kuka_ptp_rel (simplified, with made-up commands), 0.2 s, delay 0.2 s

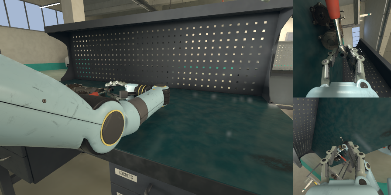R joints 109 -11 30 23 -107 -108, 701 -24 370, 28 40 -87, -69 -55 -47, 34. L joints 59 -2 40 -91 -91 -12, 660 454 74, 0 100 0, 20 0 98, 25. Torso joints 274. Head 26 16. Camera 167 41 214, 87 42 -27, 44 -90 0

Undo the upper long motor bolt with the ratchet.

L: PTP_REL {A1 -0.01, A2 -0.01, A3 0.06, A4 0.01, A5 -0.03, A6 -23.41}
L: GRIP(15.8)
